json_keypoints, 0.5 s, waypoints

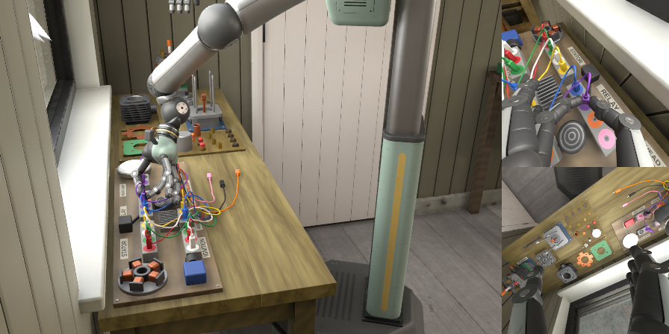R 546 40 454, 0 0 -100, 0 100 0, 126, tips 0 -75 145, 23 74 147, 0 74 147, -23 74 147. L 505 521 73, 9 75 -65, 99 -14 -3, 6, tips 0 13 144, 23 -76 146, 0 -11 146, -23 -77 146. Base. Camera -32 1587 686, 22 -88 -43, -97 -24 -1
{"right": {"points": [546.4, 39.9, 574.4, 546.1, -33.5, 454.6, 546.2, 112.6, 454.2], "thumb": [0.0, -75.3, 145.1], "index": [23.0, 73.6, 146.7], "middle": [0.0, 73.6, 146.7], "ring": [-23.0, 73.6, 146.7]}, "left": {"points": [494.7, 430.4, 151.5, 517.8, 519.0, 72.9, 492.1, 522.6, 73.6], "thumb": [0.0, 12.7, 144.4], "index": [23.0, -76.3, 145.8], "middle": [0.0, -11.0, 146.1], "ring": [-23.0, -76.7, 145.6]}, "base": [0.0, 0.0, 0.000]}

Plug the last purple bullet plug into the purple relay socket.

{"right": {"points": [546.2, 39.7, 574.4, 546.0, -33.5, 454.5, 546.1, 112.6, 454.3]}, "left": {"points": [494.1, 431.4, 146.6, 514.4, 519.7, 67.4, 494.6, 522.5, 67.9], "thumb": [0.0, -6.1, 135.1], "index": [23.0, -76.8, 145.2], "middle": [0.0, 18.0, 129.6], "ring": [-23.0, -77.7, 144.6]}}
